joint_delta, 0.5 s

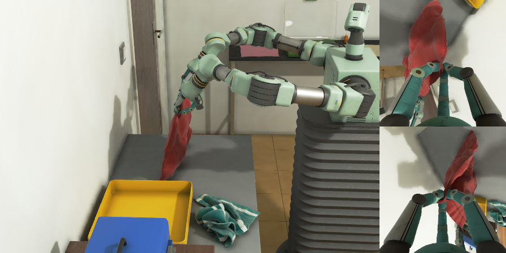R joints 101 28 -92 83 -126 79 86, 690 -106 1092, 56 18 -81, -59 78 -23, 3, tips 0 -5 146, 5 7 146, -13 6 146. L joints 106 26 -100 83 -120 73 98, 689 101 1092, 56 -17 -81, 50 85 16, 0, tips 0 6 147, 7 -8 148, -7 0 147. Torso joints 371. Base. Camera 447 1830 1891, 10 -89 -45, -99 -10 -2

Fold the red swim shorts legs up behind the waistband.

R479552488655444520605534t500528479i468477468m534482471 L485549488653434514614545t500469478i464524465m536518465
